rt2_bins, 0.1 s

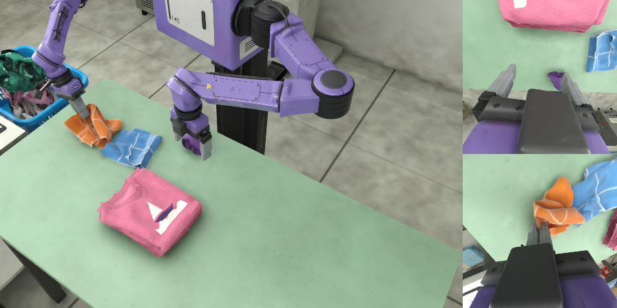R 445 -207 858, -5 33 -94, -12 94 33, 6. L 368 232 962, 0 0 -100, -2 -100 0, 94. Base. Camera 878 828 1835, -48 -43 -76, -66 75 0

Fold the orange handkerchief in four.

0 128 131 131 124 128 128 252 128 128 128 128 128 128 0 128 128 128
